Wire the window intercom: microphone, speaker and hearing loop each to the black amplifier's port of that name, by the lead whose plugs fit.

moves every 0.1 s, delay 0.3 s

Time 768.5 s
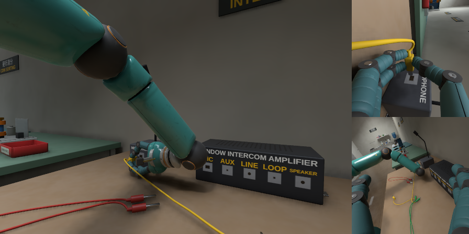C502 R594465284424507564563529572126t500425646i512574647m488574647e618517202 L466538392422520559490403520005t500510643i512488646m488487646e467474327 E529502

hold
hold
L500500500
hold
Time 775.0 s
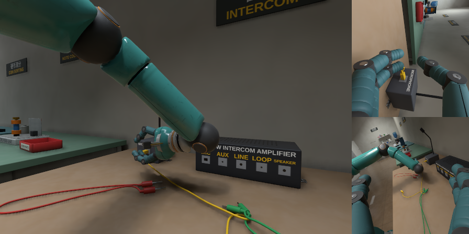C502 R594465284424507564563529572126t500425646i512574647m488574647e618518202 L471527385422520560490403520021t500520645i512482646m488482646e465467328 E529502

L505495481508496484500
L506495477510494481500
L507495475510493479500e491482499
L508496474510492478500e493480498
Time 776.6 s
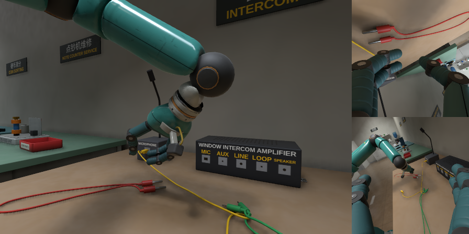C502 R594465284424507564563529572126t500425646i512574647m488574647e618517202 L482524350443567548418459460027t500522646i512479646m488479646e451447326 E529502

L506502475504483482500
L506503475503482482500
L506503476502482483500
L507504476502482484500e494497499
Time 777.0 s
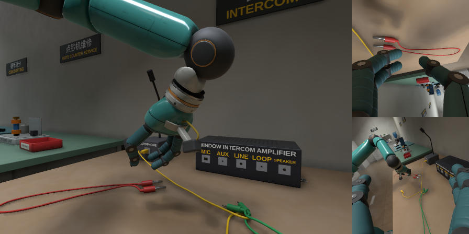C502 R594465284424507564563529572126t500425646i512574647m488574647e618517202 L485525337454579541423489437027t500522646i512479646m488479646e447446326 E529502

L507505476501481484500
L507506475501481484500e492505501
L506508476500481484500e491510502
L506508478499480485500
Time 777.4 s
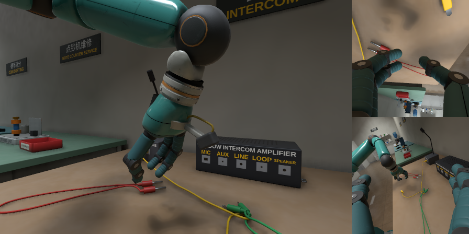C502 R594465284424507564563529572126t500425646i512574647m488574647e618518202 L489527326466588534443509418027t500522646i512479646m488479646e443447326 E529502

L505510479499481486500
L505511481499483488500
L504512483498487491500
L503513486498491494500
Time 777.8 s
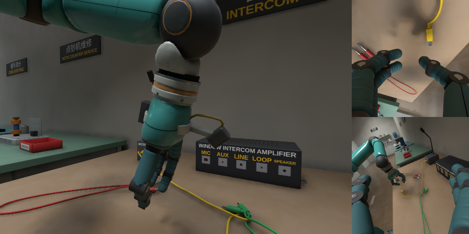C502 R594465284424507564563529572126t500425646i512574647m488574647e618518201 L492531316478594525472519406027t500522646i512479646m488479646e440449326 E529502

L502508492
hold
L500500500500500500500
hold
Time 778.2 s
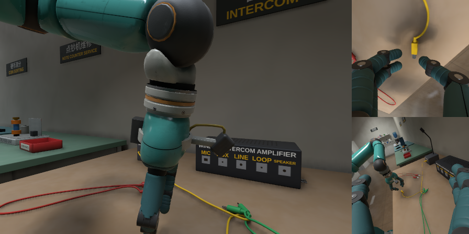C502 R594465284424507564563529572126t500425646i512574647m488574647e618518201 L493536309486597520491519402027t500522646i512479646m488479646e439453327 E529502

L500502501
L501509501500499500500
L501517502500497500500
L500520502500497500500
L500519502500497500500
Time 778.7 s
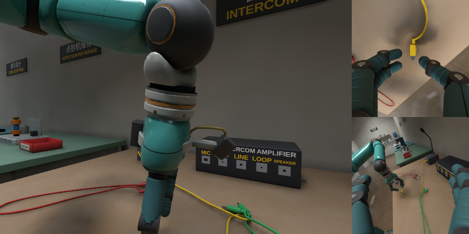C502 R594465284424507564563529572126t500425646i512574647m488574647e618518201 L494537309486597520491519402027t500522646i512479646m488479646e439453327 E529502

L501512501
hold
hold
hold
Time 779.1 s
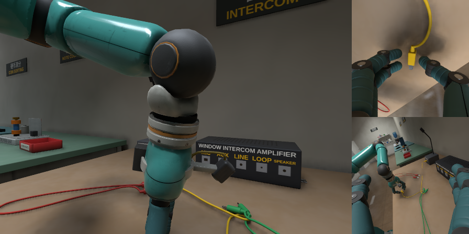C502 R594465284424507564563529572126t500425646i512574647m488574647e618518201 L494545310485597519496519402027t500522646i512479646m488479646e441458328 E529502

L499505500t500492500i500508500m500508500
L499510500t500496498i500503499m500503499
L499508500t500483494i500513496m500513496
L500504500t500497501i500504500m500504500
hold
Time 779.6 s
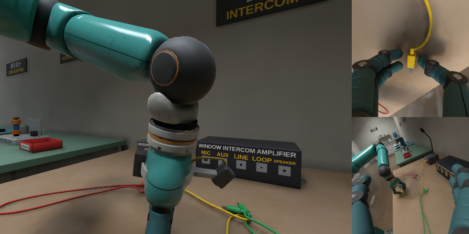C502 R594465284424507564563529572126t500425646i512574647m488574647e618518201 L494547310485597519496519402020t500519645i512482647m488482647e441459329 E529502

Lt500495498i500506498m500506498
Lt500481489i500519491m500519491
Lt500470478i500528484m500528484
hold
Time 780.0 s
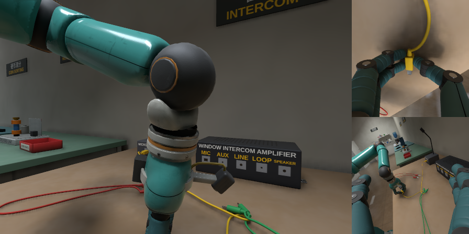C502 R594465284424507564563529572126t500425646i512574647m488574647e618518202 L494547309485597519496519402010t500512644i512485646m488485647e442461329 E529502

Lt500472482i500526487m500526487
Lt500477487i500521490m500522490
L500499500t500480490i500519492m500519492
L500495500t500478488i500520491m500521491
